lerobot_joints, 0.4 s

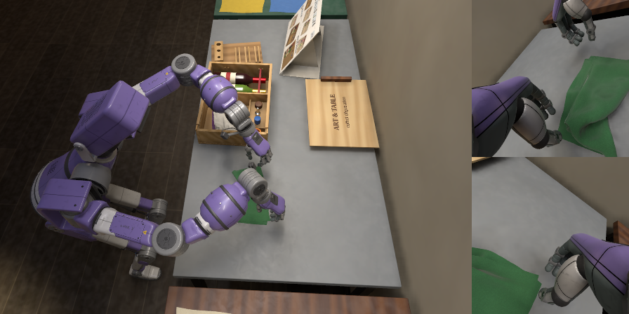R joints 123 19 -72 63 66 -89 42, 666 -85 85, -27 1 -96, 96 -1 -27, 30, tips 15 24 124, 21 69 126, 4 69 126, -12 70 122. L joints 141 41 -103 91 89 -58 25, 615 125 85, -9 5 -99, -88 46 11, 29, tips 15 -25 125, 21 -69 125, 4 -69 126, -13 -70 122. Torso joints 291. Base. Camera 655 -617 1202, -9 56 -83, 99 9 -4
{"right_j1.pos": 122.6, "right_j2.pos": 19.1, "right_j3.pos": -71.8, "right_j4.pos": 63.2, "right_j5.pos": 65.8, "right_j6.pos": -88.6, "right_j7.pos": 41.5, "right_grip.pos": 31, "right_thumb_x.pos": 14.8, "right_thumb_y.pos": 24.1, "right_thumb_z.pos": 124.3, "right_index_x.pos": 21.2, "right_index_y.pos": 69.0, "right_index_z.pos": 125.7, "right_middle_x.pos": 4.2, "right_middle_y.pos": 69.4, "right_middle_z.pos": 125.5, "right_ring_x.pos": -12.4, "right_ring_y.pos": 69.9, "right_ring_z.pos": 121.8, "left_j1.pos": 140.6, "left_j2.pos": 40.7, "left_j3.pos": -103.3, "left_j4.pos": 91.1, "left_j5.pos": 89.2, "left_j6.pos": -58.3, "left_j7.pos": 24.8, "left_grip.pos": 30, "left_thumb_x.pos": 14.8, "left_thumb_y.pos": -24.8, "left_thumb_z.pos": 124.5, "left_index_x.pos": 21.2, "left_index_y.pos": -68.9, "left_index_z.pos": 125.3, "left_middle_x.pos": 3.6, "left_middle_y.pos": -69.2, "left_middle_z.pos": 125.5, "left_ring_x.pos": -12.7, "left_ring_y.pos": -69.5, "left_ring_z.pos": 121.6, "t1.pos": 290.8, "forward.pos": 0.0, "left.pos": 0.0, "turn_left.pos": 0.0}

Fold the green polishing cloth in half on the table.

{"right_j1.pos": 121.8, "right_j2.pos": 24.9, "right_j3.pos": -70.8, "right_j4.pos": 72.0, "right_j5.pos": 65.6, "right_j6.pos": -88.7, "right_j7.pos": 42.2, "right_grip.pos": 31, "right_thumb_x.pos": 15.0, "right_thumb_y.pos": 24.5, "right_thumb_z.pos": 125.1, "right_index_x.pos": 21.2, "right_index_y.pos": 69.0, "right_index_z.pos": 125.7, "right_middle_x.pos": 4.2, "right_middle_y.pos": 69.4, "right_middle_z.pos": 125.5, "right_ring_x.pos": -12.4, "right_ring_y.pos": 70.0, "right_ring_z.pos": 121.7, "left_j1.pos": 138.2, "left_j2.pos": 41.3, "left_j3.pos": -100.4, "left_j4.pos": 89.0, "left_j5.pos": 94.3, "left_j6.pos": -57.6, "left_j7.pos": 11.7, "left_grip.pos": 32, "left_thumb_x.pos": 14.8, "left_thumb_y.pos": -23.8, "left_thumb_z.pos": 124.5, "left_index_x.pos": 21.2, "left_index_y.pos": -69.9, "left_index_z.pos": 125.3, "left_middle_x.pos": 3.6, "left_middle_y.pos": -70.2, "left_middle_z.pos": 125.5, "left_ring_x.pos": -12.7, "left_ring_y.pos": -70.5, "left_ring_z.pos": 121.6, "t1.pos": 290.8, "forward.pos": 0.0, "left.pos": 0.0, "turn_left.pos": 0.0}
